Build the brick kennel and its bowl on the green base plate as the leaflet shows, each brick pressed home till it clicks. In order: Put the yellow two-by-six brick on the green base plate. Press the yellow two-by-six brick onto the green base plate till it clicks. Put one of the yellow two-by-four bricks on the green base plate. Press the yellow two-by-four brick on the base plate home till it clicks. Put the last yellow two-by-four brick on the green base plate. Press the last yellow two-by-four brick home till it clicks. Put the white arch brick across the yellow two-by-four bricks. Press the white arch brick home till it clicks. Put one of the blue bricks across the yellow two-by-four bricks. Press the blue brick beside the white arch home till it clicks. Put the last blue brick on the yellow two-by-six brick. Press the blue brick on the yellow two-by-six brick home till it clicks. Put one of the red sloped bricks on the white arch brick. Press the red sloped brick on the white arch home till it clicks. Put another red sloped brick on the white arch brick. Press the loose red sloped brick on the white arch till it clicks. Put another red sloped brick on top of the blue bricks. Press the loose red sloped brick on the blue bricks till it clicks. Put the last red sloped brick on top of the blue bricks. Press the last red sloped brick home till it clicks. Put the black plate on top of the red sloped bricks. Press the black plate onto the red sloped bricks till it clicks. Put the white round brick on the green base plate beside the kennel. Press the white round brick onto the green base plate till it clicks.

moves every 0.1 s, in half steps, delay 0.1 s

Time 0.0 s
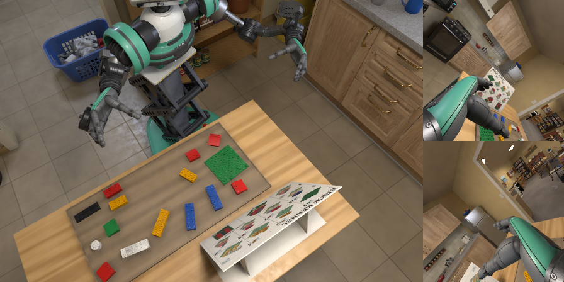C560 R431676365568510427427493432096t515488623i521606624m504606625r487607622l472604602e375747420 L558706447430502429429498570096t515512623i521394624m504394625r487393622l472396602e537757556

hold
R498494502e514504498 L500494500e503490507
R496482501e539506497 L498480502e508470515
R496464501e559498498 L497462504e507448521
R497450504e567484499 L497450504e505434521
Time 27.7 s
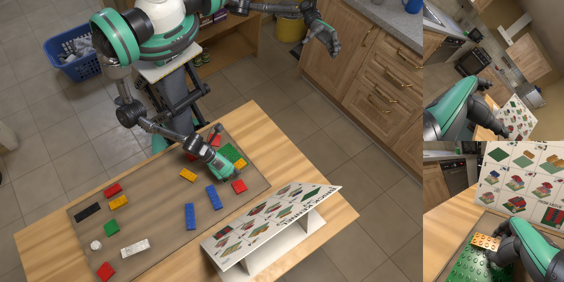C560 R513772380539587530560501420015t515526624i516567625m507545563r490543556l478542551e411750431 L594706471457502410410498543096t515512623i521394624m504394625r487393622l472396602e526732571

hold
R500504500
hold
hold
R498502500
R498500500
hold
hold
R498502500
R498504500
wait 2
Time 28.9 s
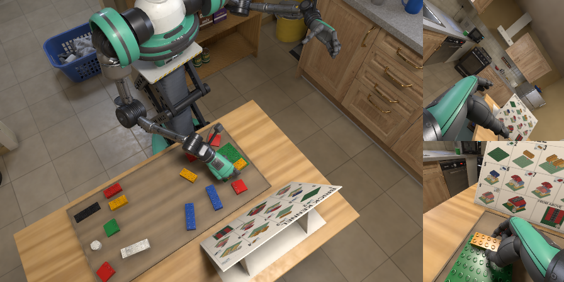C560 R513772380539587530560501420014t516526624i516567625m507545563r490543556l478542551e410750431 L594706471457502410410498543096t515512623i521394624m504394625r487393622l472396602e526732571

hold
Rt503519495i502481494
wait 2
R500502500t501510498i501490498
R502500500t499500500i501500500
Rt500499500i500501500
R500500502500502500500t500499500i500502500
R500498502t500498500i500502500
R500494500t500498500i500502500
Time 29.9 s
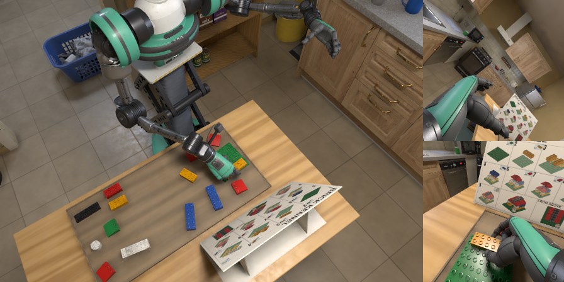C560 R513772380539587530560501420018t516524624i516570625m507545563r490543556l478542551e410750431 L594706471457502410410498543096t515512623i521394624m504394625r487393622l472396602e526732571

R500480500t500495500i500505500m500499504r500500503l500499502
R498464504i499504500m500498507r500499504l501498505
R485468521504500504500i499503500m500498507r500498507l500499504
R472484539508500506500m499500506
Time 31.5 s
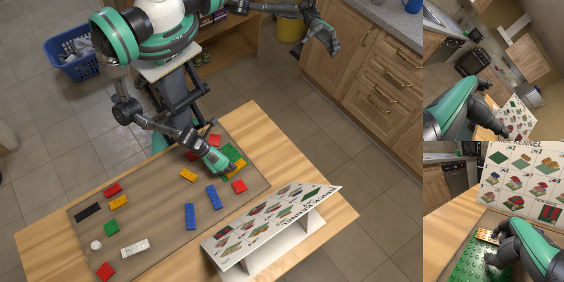C560 R509769385539587530560501420023t515518624i517569624m506543574r490540566l478539559e406751433 L593706472457502410410498543096t515512623i521394624m504394625r487393622l472396602e526732570

R500496504i494515502
R502484500i494514501
R502486498i496511500
R502490500i500499499
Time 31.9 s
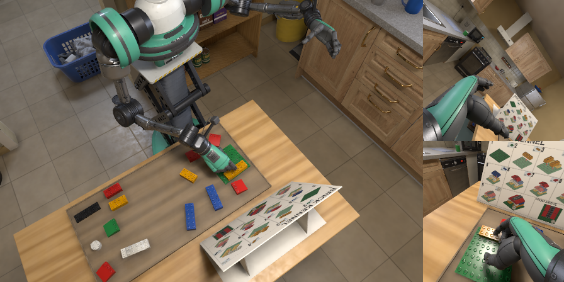C560 R509767386536587532560505420031t515518624i512585627m506543574r490540566l478539559e408751432 L594707471457503410410498543096t515512623i521394624m504394625r487393622l472396602e526732571

Ri502492499
Ri502491499
Ri502494500
Ri501497500
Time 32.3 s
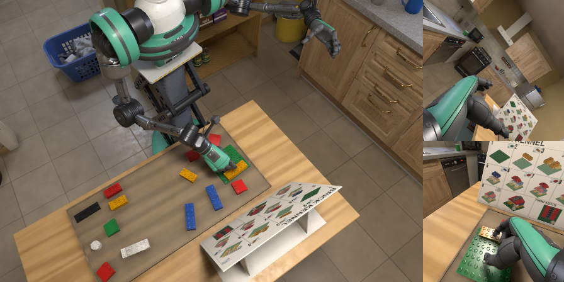C560 R509766386536587533560505420027t515518624i514576625m506543574r490540566l478539559e408750432 L594706472457502410410498543096t515512623i521394624m504394625r487393622l472396602e526732571

hold
hold
R509496484
R515494473
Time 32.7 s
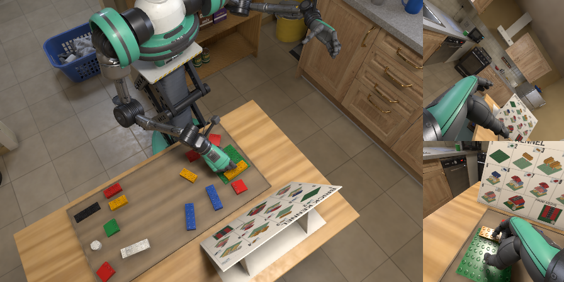C560 R509766385536587533560505420026t515518624i515575626m506543574r490540566l478539559e409750431 L594706471457502410410498543096t515512623i521394624m504394625r487393622l472396602e526732571

R513498477
R504510490
R498522498
R496530502
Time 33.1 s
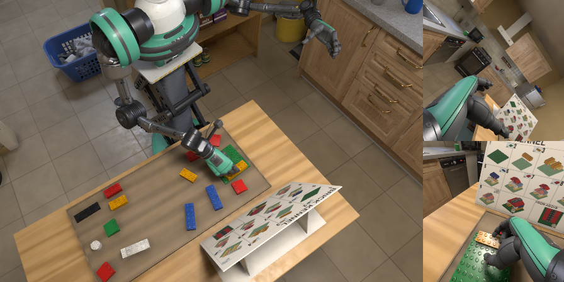C560 R511768382536587533560506420026t515518624i515575626m506543574r490540566l478539559e410749430 L594706471457502410410498543096t515512623i521394624m504394625r487393622l472396602e526732571

R498532500
R498540502
R498542504502500504500
R498540504
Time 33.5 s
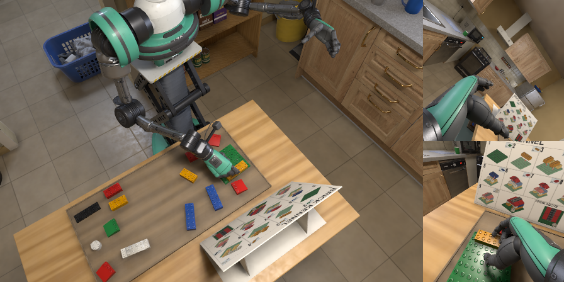C560 R511769381539587530560501420026t515518624i516575625m506543574r490540566l478539559e409750431 L593706472457502410410498543096t515512623i521394624m504394625r487393622l472396602e526732571

hold
R496536506i497500501
R498520506i497501501
R498504506
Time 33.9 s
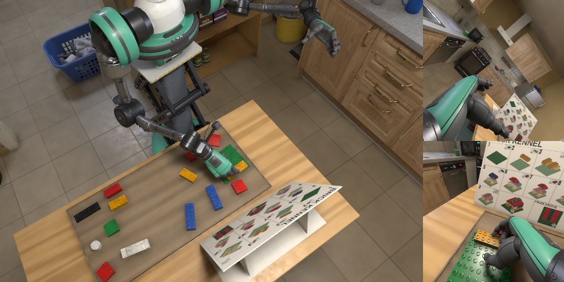C560 R511769381539587530559501420026t515518624i516576625m506543574r490540566l478539559e409750431 L593706472457502410410498543096t515512623i521394624m504394625r487393622l472396602e526732571

R500488504i497499500
R498476506
R489478514
R481492523i501499500
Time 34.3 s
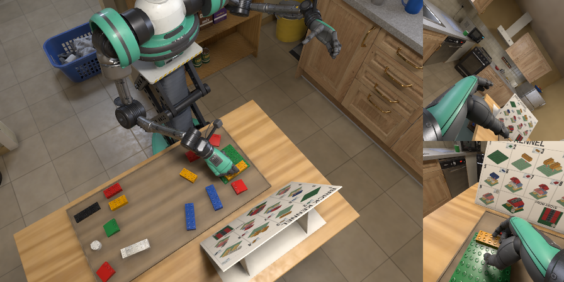C560 R510766383536588532560504420026t515518624i514576626m506543574r490540566l478539559e409750430 L594706471457502410410498543096t515512623i521394624m504394625r487393622l472396602e526732571

R485504519
R496508508
R500520500
R500530498
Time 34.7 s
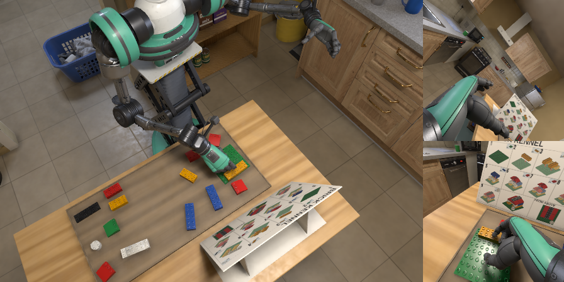C560 R508768385536588532560505420026t515518624i515575626m506543574r490540566l478539559e407751432 L594706471457502410410498543096t515512623i521394624m504394625r487393622l472396602e526732571

R498532500
R498540502i500502500
R498542504
R500540506i498503501
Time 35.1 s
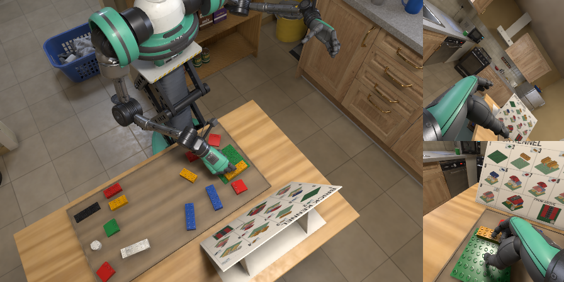C560 R508769384539587530559501420025t515518624i517574624m506543574r490540566l478539559e406751433 L593706472457502410410498543096t515512623i521394624m504394625r487393622l472396602e526732570

R502538506i497503501
R500534508
R500520508
R500504508i497505502
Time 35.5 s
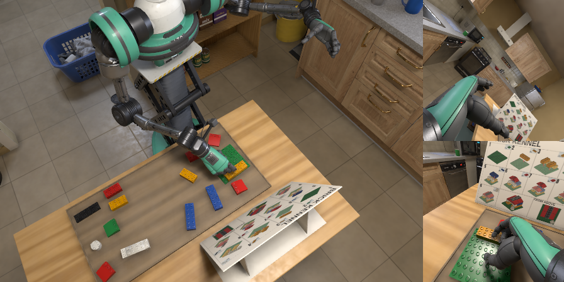C560 R508769384539587530559501420026t515518624i516574625m506543574r490540566l478539559e406751433 L593706472457502410410498543096t515512623i521394624m504394625r487393622l472396602e526732571

R502488506i497504502
R504476500
R513478489i499501500
R517490479i501497499
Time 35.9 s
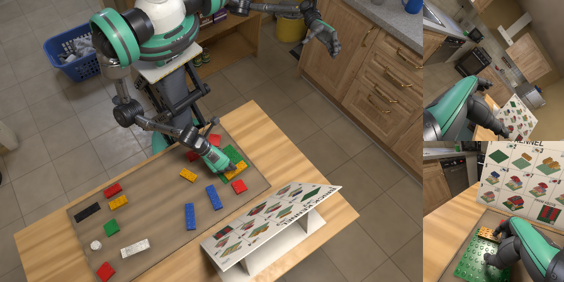C560 R509766384536588532560504420028t515518624i513579627m506543574r490540566l478539559e408750431 L594706471457502410410498543096t515512623i521394624m504394625r487393622l472396602e526732571

R513504483
R504510492i501497499
R500518498
R498528500
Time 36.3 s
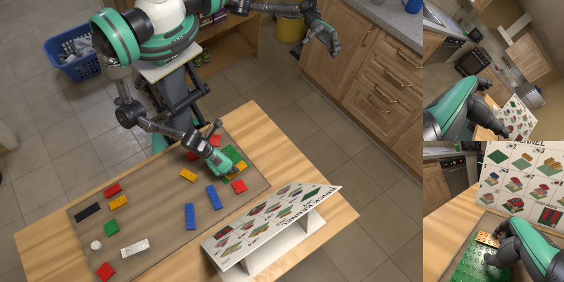C560 R511768382536588532560505420026t515518624i515575625m506543574r490540566l478539559e410749430 L594706471457502410410498543096t515512623i521394624m504394625r487393622l472396602e526732571

R498532500
R498534502
R498538504i500501501
R498538504
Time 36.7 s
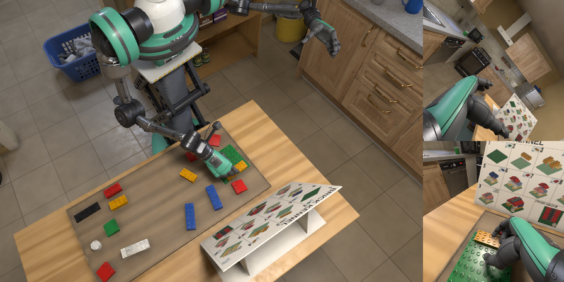C560 R511769381539587530559501420025t515518624i516574624m506543574r490540566l478539559e409750431 L593706472457502410410498543096t515512623i521394624m504394625r487393622l472396602e526732570

R498538506i499502501
R498534506
R498520508i497503501
R500504508i497504502
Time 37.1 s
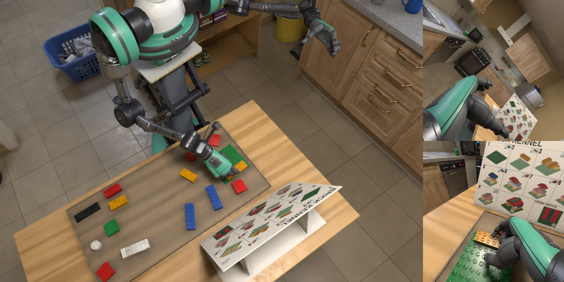C560 R511769381539587530559501419026t515518624i516574625m506543574r490540566l478539559e409750431 L593706472457502410410498543096t515512623i521394624m504394625r487393622l472396602e526732570

R500488506
R500476502
R500476500
Ri501498499
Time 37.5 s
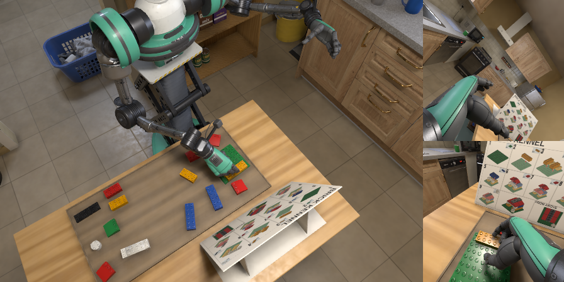C560 R511766382536588532560504420027t515518624i514578626m506543574r490540566l478539559e410749429 L594706471457502410410498543096t515512623i521394624m504394625r487393622l472396602e526732571

hold
Ri501498499
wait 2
R498482500500496502500t500494500i500506500
R494464500498490504500
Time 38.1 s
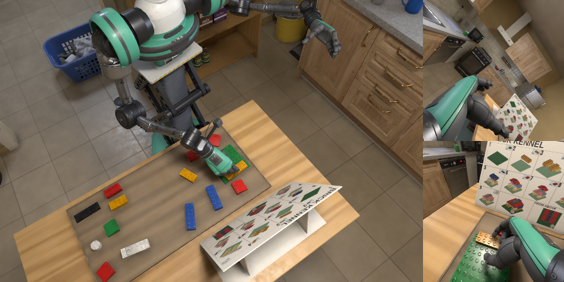C560 R511765382536588532560505420026t515518624i515575625m506543574r490540566l478539559e411749429 L594706471457502410410498543096t515512623i521394624m504394625r487393622l472396602e526732571

R486460497492480508500
R480470497489472512500
R478478497487468513500
R478482497485466511500
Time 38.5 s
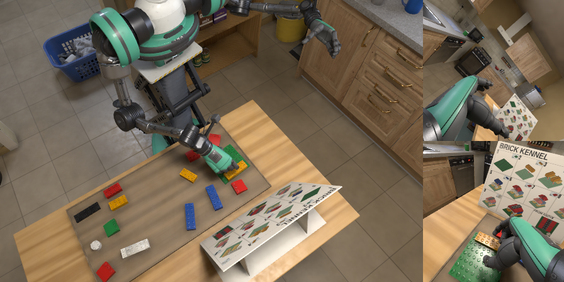C560 R507758382525591532571505430034t514513624i515581625m506543574r490540566l478539559e410745422 L594706471457502410410498543096t515512623i521394624m504394625r487393622l472396602e526732571

R478488497485466511500
R476490497485466511500
R476492497484466509500
R476492499484466507500
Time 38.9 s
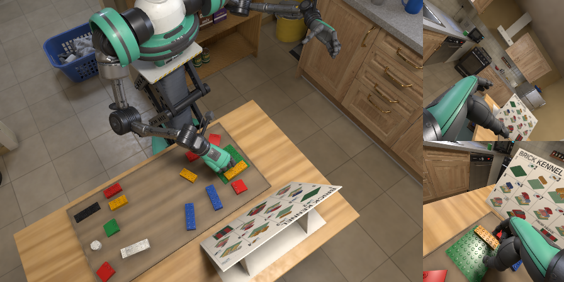C560 R502756381511596525586504449035t514513624i515581625m506543574r490540566l478539559e407742416 L594706471457502410410498543096t515512623i521394624m504394625r487393622l472396602e526732571

R476494499484466507500
R476494499484468507500
R476496499482468505500
R476496499482466503500
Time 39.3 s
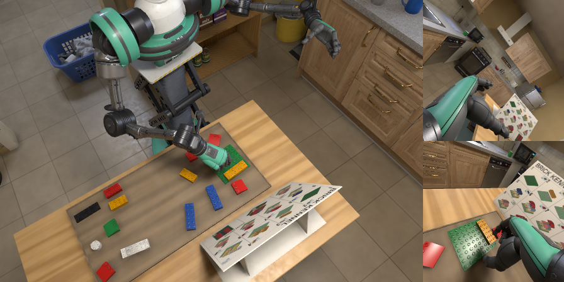C560 R497755380501599515595503470035t514513624i515581625m506543574r490540566l478539559e403739412 L594706471457502410410498543096t515512623i521394624m504394625r487393622l472396602e526732571

R474498499482466503500
R474498499482466503500
R474500499482466501500
R474500499482466499500
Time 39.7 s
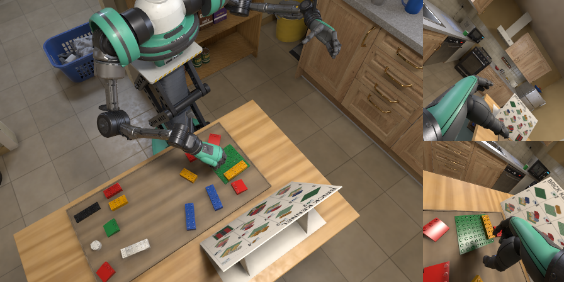C560 R491755379497600500600503494035t514513624i515581625m506543574r490540566l478539559e398737410 L594706471457502410410498543096t515512623i521394624m504394625r487393622l472396602e526732571

R474500499482468499500
R474500499482468497500
R472502499482466497500
R472502499482466495500
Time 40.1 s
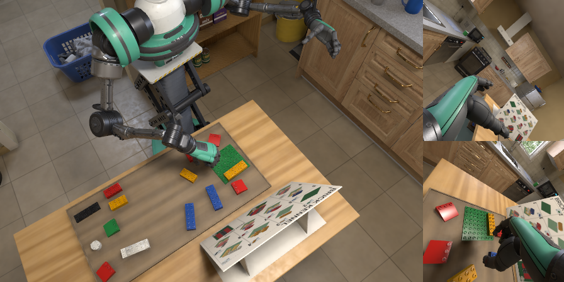C560 R486755378501599487598502517035t514513624i515581625m506543574r490540566l478539559e391735410 L594706471457502410410498543096t515512623i521394624m504394625r487393622l472396602e526732571

R472502499482466493500
R472504499482466493500
R472506499482466493500
R472506497484468491500
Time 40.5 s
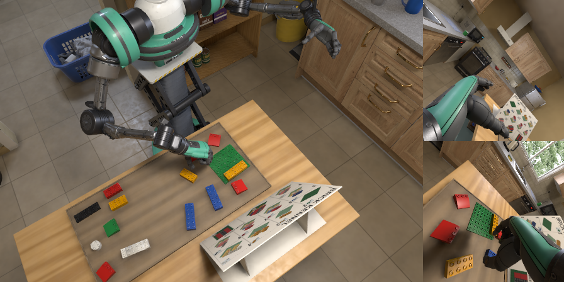C560 R481756378510596475591501541035t514513624i515581625m506543574r490540566l478539559e383733411 L594706471457502410410498543096t515512623i521394624m504394625r487393622l472396602e526732571

R470508497484468489500
R470510497484466489500e467496517
R470510497486466489500e471498517
R470512497487466487500
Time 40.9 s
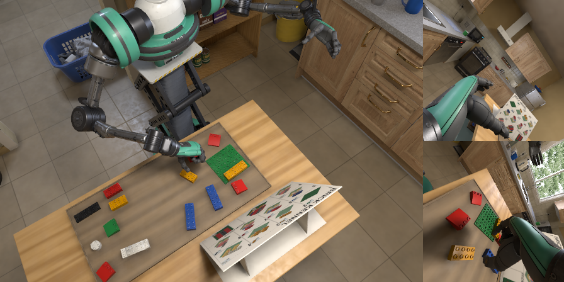C560 R475757377524592468579500561035t514513624i515581625m506543574r490540566l478539559e376732414 L594706471457502410410498543096t515512623i521394624m504394625r487393622l472396602e526732571

R470516497487466487500
R472518495489468487500
R474522495491470488500
R476526495491472488500
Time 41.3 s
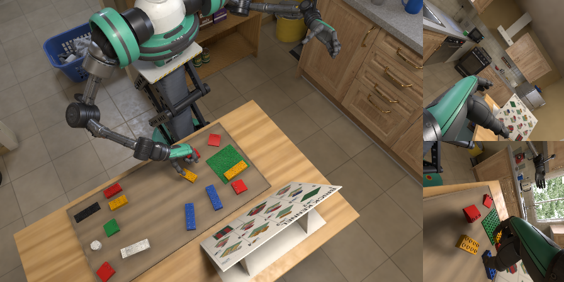C560 R470760376540586468563500578035t514513624i515581625m506543574r490540566l478539559e371731417 L594706471457502410410498543096t515512623i521394624m504394625r487393622l472396602e526732571

R482534497494480492500
R492534498496490496500
R498524502
hold
